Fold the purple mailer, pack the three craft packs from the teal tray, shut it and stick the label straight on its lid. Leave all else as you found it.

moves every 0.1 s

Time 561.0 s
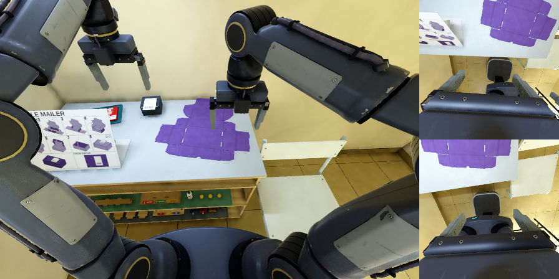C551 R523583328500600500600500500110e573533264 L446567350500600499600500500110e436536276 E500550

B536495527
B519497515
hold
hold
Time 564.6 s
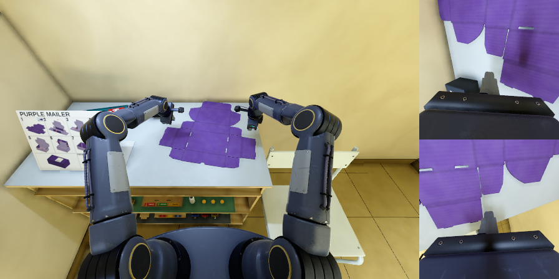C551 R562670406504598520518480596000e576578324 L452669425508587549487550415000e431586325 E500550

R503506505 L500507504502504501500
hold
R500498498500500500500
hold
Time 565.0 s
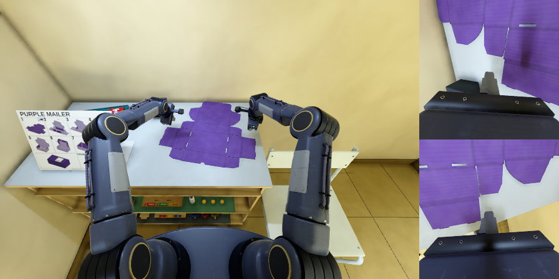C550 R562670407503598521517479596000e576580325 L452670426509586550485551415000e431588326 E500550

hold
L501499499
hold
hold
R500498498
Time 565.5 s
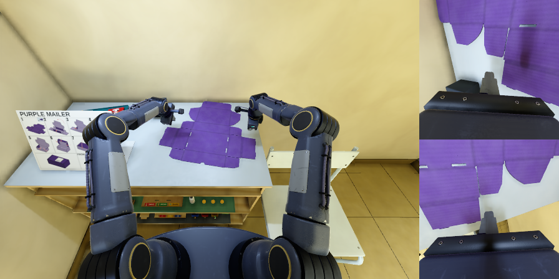C550 R562670407503598521517479596000e576581325 L452670426509586550485551415000e431588326 E500550

hold
hold
hold
R500520500 L500520500501500500500
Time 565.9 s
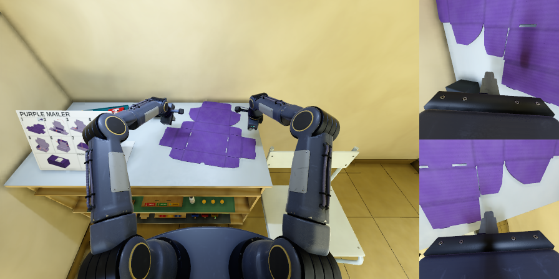C550 R562670407503598521517479596000e576580324 L452670426509586550485551415000e431588326 E500550

R500539500 L500538501
R500540500 L500539501
R500522499 L500522499
R500508498501499500500 L499508493497499500500
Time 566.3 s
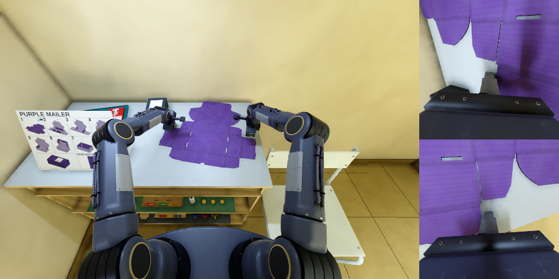C551 R562684407503598520517479596000e575588327 L452683426509586551485551416000e432596328 E500550

R500502499500498500500 L498503489493498501500
R500501501500497500500 L498503486490497502500
R500501501500497500500 L498503485489497502500
R499501502500497500500 L498503485489497501500
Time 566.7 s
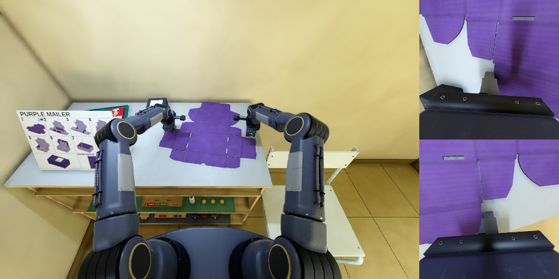C550 R562684408503598521514479597000e576589328 L451683423505591541488542410000e434596329 E500550

R499501502500497500500 L498503485489497501500
R499501502501496500500 L498503485489497501500
R499501502501496500500 L499503485489497501500
R499501503501496500500 L499503482490496501500
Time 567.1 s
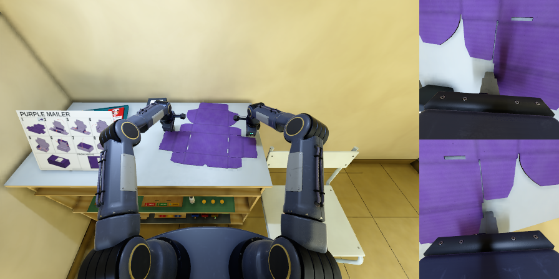C550 R561684408502598520508480598000e576590328 L450684418503596527492527404000e436598330 E500550

R499501503501496500500 L499503479492495501500
R499501503501495500500 L498503475495494500500
R499501502501494500500 L498503473497494500500
R499501493501495500500 L499503471498496500500
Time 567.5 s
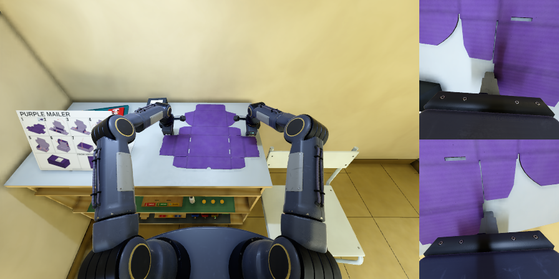C550 R561684409500598521500479598000e577591328 L449684409500597523500523403000e434591328 E500550

R499501482 L500503470498498500500
R500501473 L500503469
R500501470 L500503469e491486492
R500501470 L500503470
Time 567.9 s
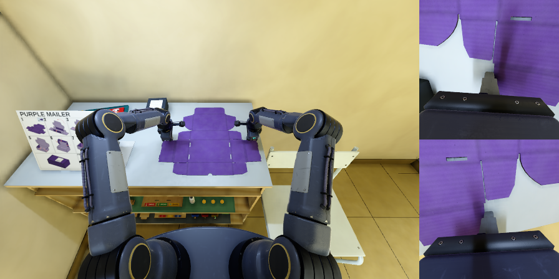C550 R561684399500598522500478598000e580583325 L450684398500597523501523403000e431582324 E500550

R500501471 L500503470
R499501472 L500503471
R499501471 L501503470
R500501472e506489492 L501503470
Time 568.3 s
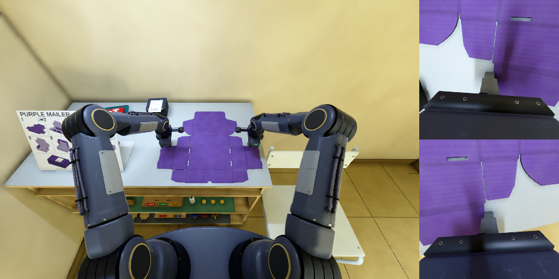C550 R561684389500598522500478598000e581576321 L450684388500597523501523403000e429576320 E500550

R500501471 L501503470
R500501471 L500503470
R500501473 L500503471
R500501483 L500503480
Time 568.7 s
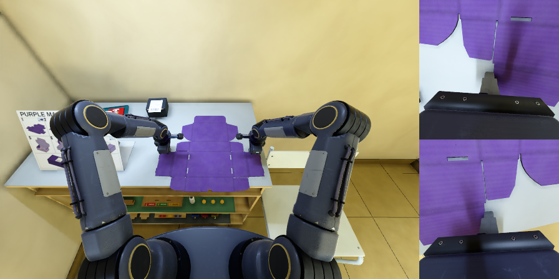C550 R561684378500598522499478598000e583570317 L450684378500597523500523403000e429569316 E500550

R500501492
hold
hold
R495480495500500501540 L503492495
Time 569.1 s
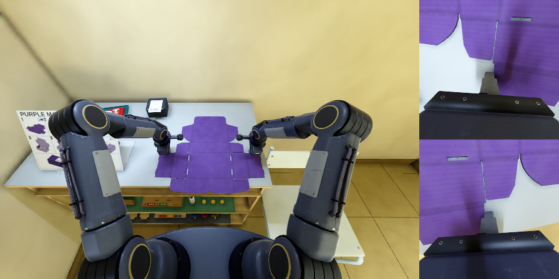C550 R561684377500598521500479598000e583569316 L450684378500598522501522402000e429569316 E500550

R488462490501499502540 L505481494498500500500
R476463479504498504540 L507472495499500500500
R466482466505498505540 L509476493498500500500
R460493460506498506537 L515485489497500500500
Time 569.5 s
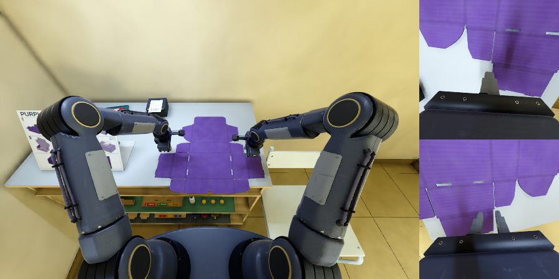C550 R550672367494596527499473596035e581558308 L453675375500598519501519402000e429564312 E500550

R460495460506498506500 L520493484496500500500
R459495458506498506500 L523495481495500500500
R460495459506498506500 L522497481495500500500
R464496462505498505500 L520498483496500500500
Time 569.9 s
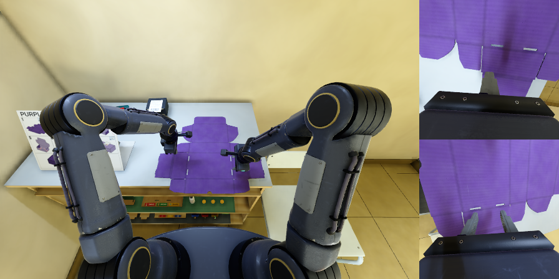C550 R533670350484592535499465593051e563547301 L462673368500599513501513401000e433561312 E500550

R468497466504498505500 L518499484497500500500
R469497468504498505500e436493476 L518498485497500500500
R466496465505498505500e440497470 L521498484496500500500
R463495461506498505500e439501464 L522499481496500500500
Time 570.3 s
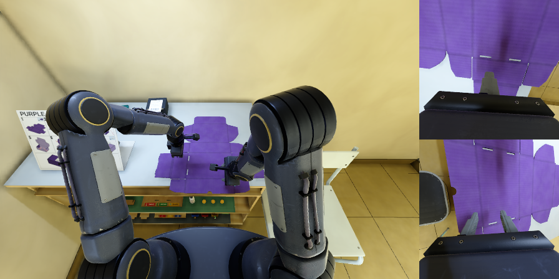C550 R521669338478589539499459591051e534542290 L469672362500600508501508400000e438559312 E500550

R460496459507498506500 L524499480496500500500
R460502462509498506500 L523500481496500500500
R467515473513498504500e427536468 L519507485497500500500
R474526485516499502500e423556474 L516514489497501500500
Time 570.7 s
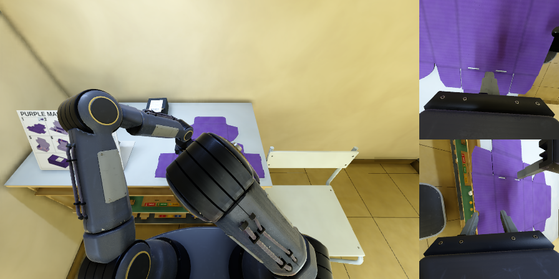C550 R505671323470581550500447585051e506550273 L479674356500600503501503400000e443559313 E500550

R481534495518499501500e425574476 L514518491
R487531499517500501500e442571477 L512517492498500499500
R495517499510500500500e471542486 L507510495
R499505499e491515495 L503504498500500500500
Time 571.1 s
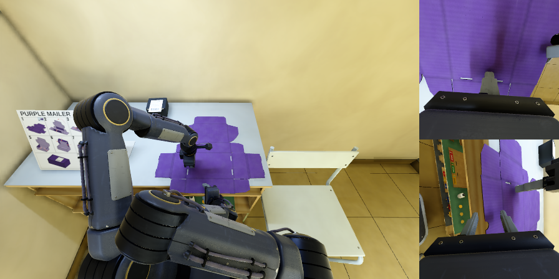C550 R500682322469568566500430572051e482575264 L483680352501600500500500400000e446563317 E500550

hold
hold
hold
hold
R501500500 L501498499
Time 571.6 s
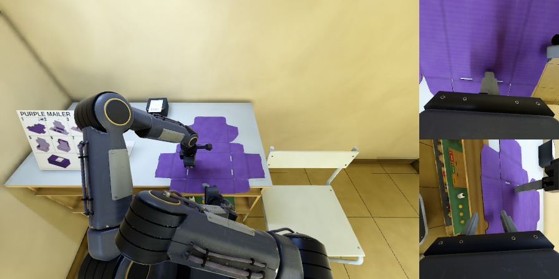C550 R500683322469568566500430571051e482576264 L483681352500600500500500400000e447563317 E500550

R502500500
hold
hold
R500500500 L501500499
R500504503501500501500 L501504498
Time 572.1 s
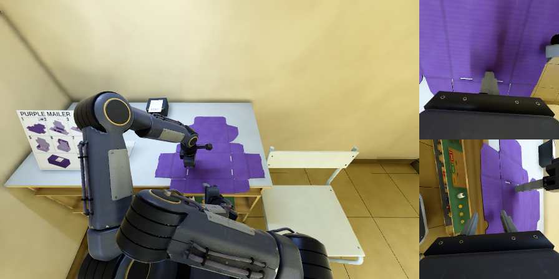C550 R500683322469568566500430572051e482576264 L484680352500600500500500400000e447563317 E500550

R499507508 L500509497
R500506512501500500500 L500512497
R500501514 L500511498
R501492509 L501506498
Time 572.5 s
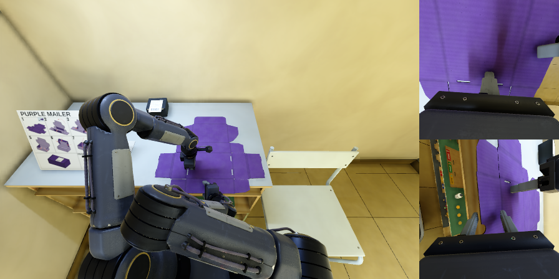C550 R499685326469567567500429571051e482579268 L483684352500600500500500400000e448564318 E500550

R501483505
R501479504
R501480506
R501487505
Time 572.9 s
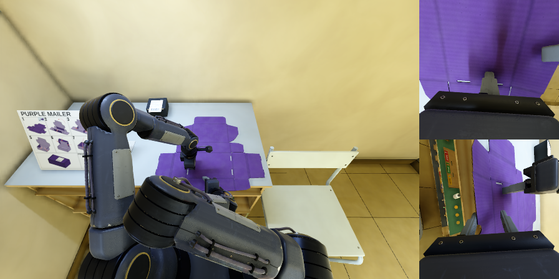C550 R499679329469568567500430571051e486570269 L483684352500600501500501400000e448564318 E500550

hold
hold
R500498501501500501460
R500498501501500501460
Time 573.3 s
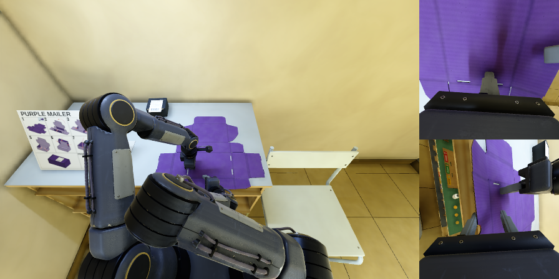C550 R500677330469567567500429571051e487569269 L483684352500600501500501400000e448564318 E500550

R500498501500500500460
R500498501500500500460
R499498502501501501469
hold
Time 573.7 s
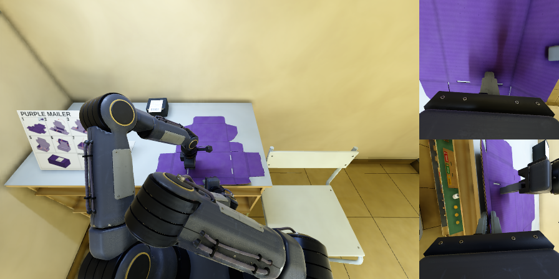C550 R500677329469568567500430571008e487568269 L483684353500600501500501400000e448564318 E500550

R499499502501500500500
hold
R499501500498500500500 L500506497499500500500
R499500501491500501500
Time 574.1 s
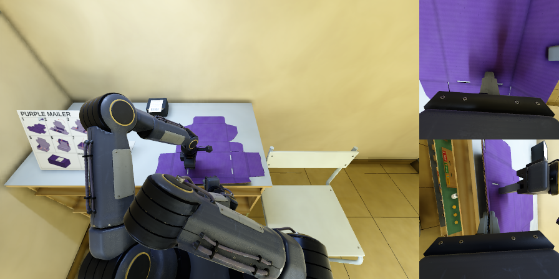C550 R500676330469568567500430571003e487569268 L483684353500600501500501400000e448564319 E500550

R499498503484501501500 L500504497
R499498504481501501500 L497491498
R499499504480500501500 L493476499
R499499504480500501500 L488464497
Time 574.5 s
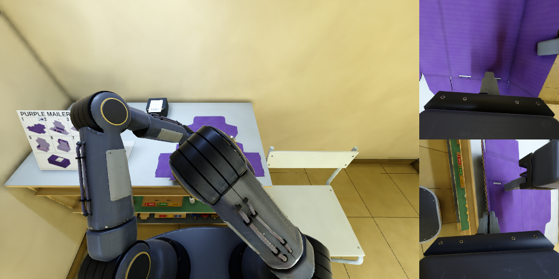C550 R499674332470582548500449586003e505553280 L481678352500600500500500400000e445562316 E500550

R499500504479500501500 L483461493
R499501503480500501500 L480465487
R500502503481500501500 L477472482
R500503504481500501500 L475478477500500499500
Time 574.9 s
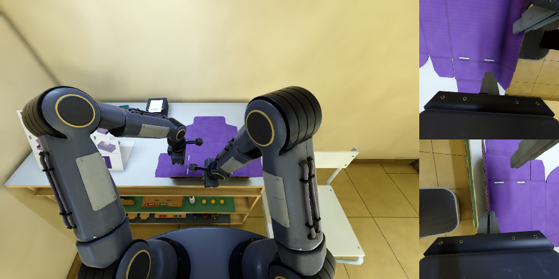C550 R499673335470592526500472596003e535546296 L472664346500600500500500400000e437552305 E500550

R500503504481500501500 L476484473500500498500
R500504504482500502500 L479493468499500495500
R500504504481500502500 L483501463499500492500
R500504503485500502500 L490516470500500491500
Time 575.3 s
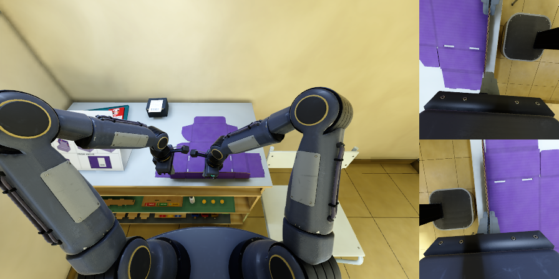C550 R499672338470595503500497600003e563557312 L464662332509600500500500400000e428546292 E500550

R500505500492500502500 L501532489500500491500
L505533510499500491500
L503520529500500491500
L508508537501500491500
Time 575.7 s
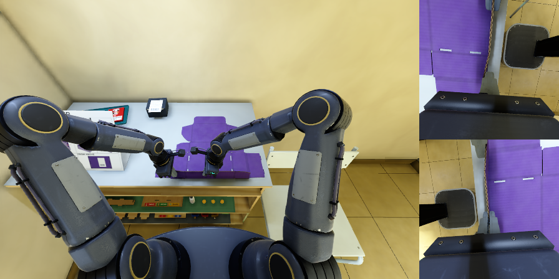C550 R499672338470595500500500600003e566560314 L465673337520598500500500400000e422554300 E500550

L519503538501500491500
L533500529500500491500
L543499517500500490500
L544499498501500491500
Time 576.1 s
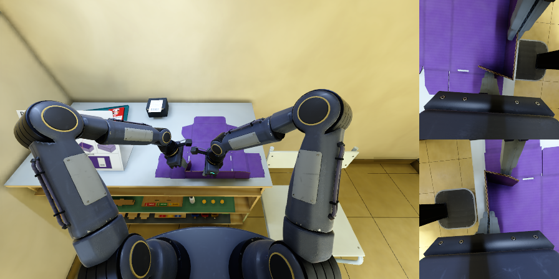C550 R500672338470595500500500600003e566560314 L479674349535594500500500400000e420563308 E500550

L541499481501500493500
L529499478500500495500
L513499487
hold
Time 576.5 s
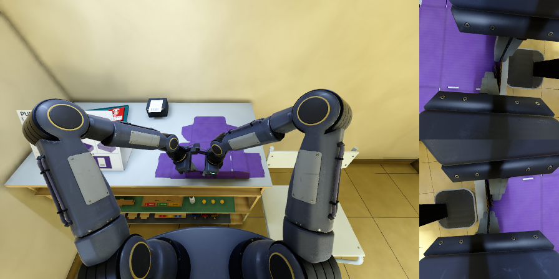C550 R499672338470595500500500600003e566560314 L489674343540591500500500400000e423563310 E500550

L500500499
hold
hold
L494485515500499501500
L487471531500499502500
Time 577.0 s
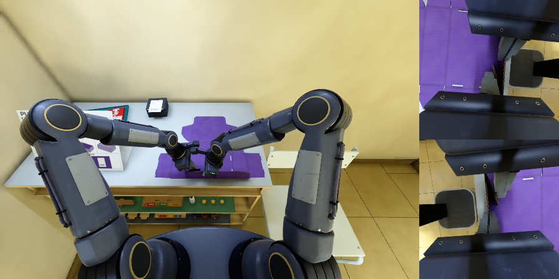C550 R499672338470595500500500600003e566560314 L488672345540592500500499400000e422563309 E500550

L482466539
R500504497 L478471539
R501498498499500503500 L470484537501500498500
R503491498500500504500 L463498533501500495500
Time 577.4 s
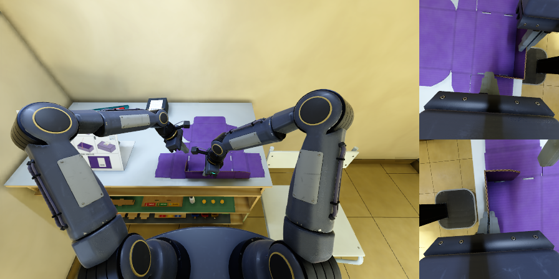C550 R500672338469595500499500600003e567560314 L478661361540592500501500400000e418564307 E500550

R503487499500501505500 L457505532500499493500
R502488498500500504500 L458506530500500493500
R502489499500500505500 L458508530500500493500
R502490499500500505500 L462512528501500494500
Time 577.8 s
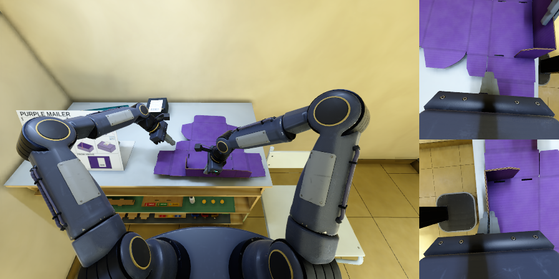C550 R501666338463593501500499600003e573558311 L458664376550586500501500400000e409576309 E500550

R503489499499500505500 L473524523501499496500
R503490498499500505500 L488534516
R502494498 L500538511500500500500
R501498499 L508533508
